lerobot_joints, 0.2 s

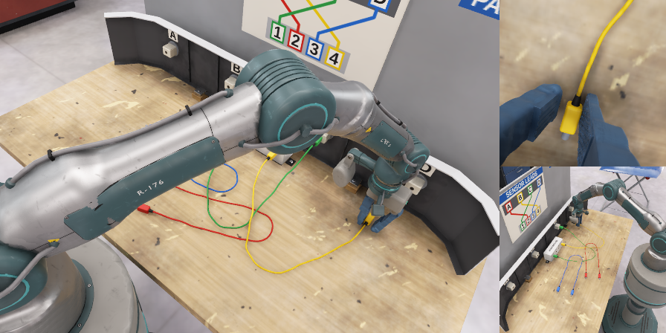R joints 28 67 62 0 50 -26, 659 -330 832, 0 0 -100, 3 100 0, 23. Torso joints 243. Base. Camera 27 -359 1594, 57 35 -75, 60 -80 9
{"j1.pos": 27.7, "j2.pos": 67.2, "j3.pos": 62.2, "j4.pos": -0.1, "j5.pos": 50.1, "j6.pos": -25.8, "grip.pos": 25, "t1.pos": 243.4, "forward.pos": 0.0, "left.pos": 0.0, "turn_left.pos": 0.0}

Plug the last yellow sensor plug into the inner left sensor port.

{"j1.pos": 27.7, "j2.pos": 67.2, "j3.pos": 62.2, "j4.pos": -0.1, "j5.pos": 50.1, "j6.pos": -25.8, "grip.pos": 0, "t1.pos": 243.4, "forward.pos": -0.1, "left.pos": 0.0, "turn_left.pos": 0.0}
